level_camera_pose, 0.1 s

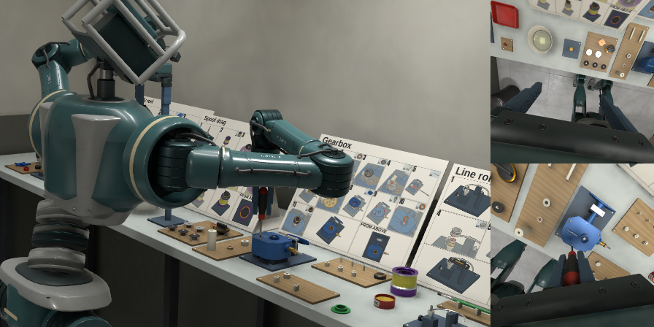R 64 480 1792, 0 100 1, 100 0 -6, 20. L -232 284 2043, 0 100 0, 64 0 -76, 110. Base. Camera 1416, 1 20 98, 100 -5 0
R516620698500600501600500494020 L442571761500600500564500424110 B500500500

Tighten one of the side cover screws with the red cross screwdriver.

R516621698500600500589500455000
